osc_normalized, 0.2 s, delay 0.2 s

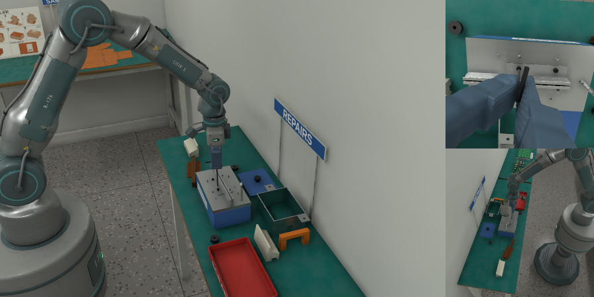R 529 157 176, -1 -1 -100, 5 100 -1, 3. Base. Camera 438 -901 898, 9 84 -53, 99 -13 -3

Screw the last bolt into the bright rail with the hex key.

[0.004, -0.011, 0.006, 0.004, -0.008, 0.706, 1.00, 0.000, 0.000, 0.000]
